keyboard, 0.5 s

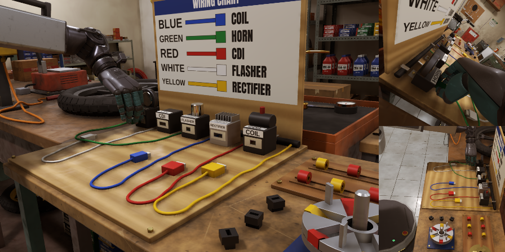R -154 204 877, 11 99 2, 74 -7 -67, 13, tips 13 36 121, 21 64 123, 3 64 123, -13 58 120, -28 60 108. Camera 237, -1 26 97, 100 5 0

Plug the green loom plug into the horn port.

> w1 x12 index 1 30 6
